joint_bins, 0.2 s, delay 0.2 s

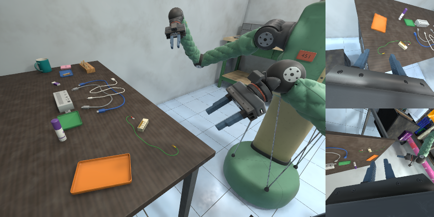R joints -16 58 53 126 -76 88 -8, 504 -565 273, 55 55 -63, -57 80 21, 24. L joints 57 20 -55 114 -146 77 45, 787 -119 174, 65 -47 -60, -50 -86 13, 58. Torso joints 579. Camera 1161 53 454, -57 -61 -55, -74 67 1

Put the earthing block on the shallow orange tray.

129 132 122 125 128 126 121 41 143 114 105 109 118 141 164 127 127
